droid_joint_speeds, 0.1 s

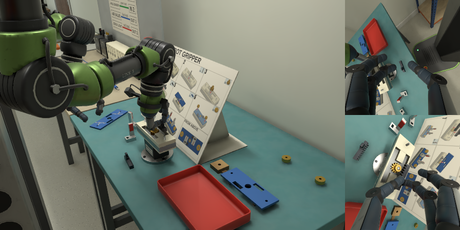R joints -36 -14 103 9 -99 -11, 321 20 132, 24 49 -84, 65 56 51, 13, tips 0 -4 143, 12 41 147, -12 11 147. L joints -48 -44 128 24 -92 6, 132 50 191, 17 -56 -81, -80 40 -44, 33, tips 0 20 146, 12 -40 147, -12 -20 147. Torso joints 831. Base. Camera 88 -821 584, 28 85 -45, 93 -35 -7

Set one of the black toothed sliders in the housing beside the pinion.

[0.01, 0.02, -0.05, -0.01, 0.04, -0.10, 1.00, 0.000, 0.000, 0.000, 0.000, 0.000, 0.000, 0.000, 0.000, 0.000, 0.02, 0.00, 0.00, 0.00, -0.01, -0.02, 0.74, 0.000, 0.000, 0.000, 0.000, 0.000, 0.000, 0.000, 0.000, 0.000, 0.000, 0.000, 0.000, 0.00]
